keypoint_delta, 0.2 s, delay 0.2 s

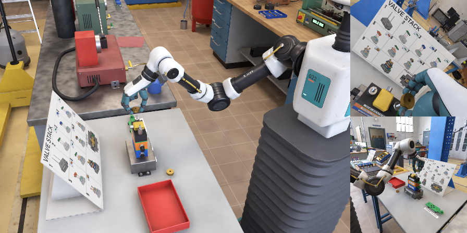R -138 672 995, 0 100 0, -96 0 -26, 23, tips 15 28 124, 24 65 125, 6 65 125, -10 40 58, -21 40 53. Base. Camera 1725, 1 58 82, 100 -2 0

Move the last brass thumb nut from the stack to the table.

R500498500487501497515501505t501513497i499494498m500495498r499501499l500500499 B500500500
